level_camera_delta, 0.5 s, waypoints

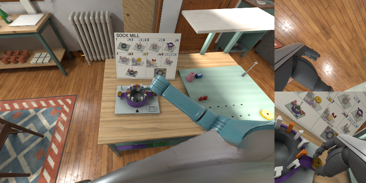R 101 571 410, 0 100 1, 23 -1 97, 5, tips 3 32 125, 27 61 125, 6 45 70. L -248 786 -493, 15 25 -96, 18 -96 -22, 96, tips 15 12 123, 21 -106 124, 4 -106 125. Base. Head -21 54. Camera 1426, 0 81 59, 100 0 0

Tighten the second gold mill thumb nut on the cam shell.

R500500500500500500495t515506497i490495497m500500500 L500500500 B500500500
